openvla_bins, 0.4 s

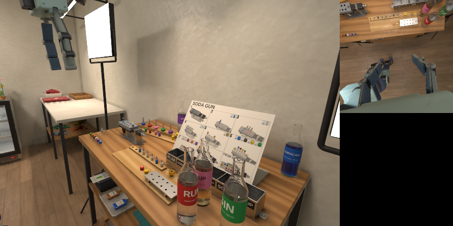R -295 -133 459, 6 95 31, 76 16 -63, 101. Base. Camera 422, 1 -97 -24

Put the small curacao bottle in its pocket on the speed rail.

145 118 205 146 137 114 97 128 128 128
